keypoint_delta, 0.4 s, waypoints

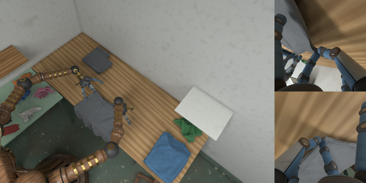R -57 1639 687, 5 100 7, -77 8 -64, 0, tips 0 -9 181, 129 0 171, 1 7 182, -115 0 177. L -336 1639 922, 54 78 -31, -55 61 57, 0, tips 0 3 178, 116 0 177, -1 -15 176, -116 0 177. Base. Camera 2520, 5 87 49, 100 -6 0

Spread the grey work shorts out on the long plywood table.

R500500500504499503497500497t500535473i500500499m499447457r500500500 L500500500500500501500500501t500471477i500500500m501539470r500500500 B500500500
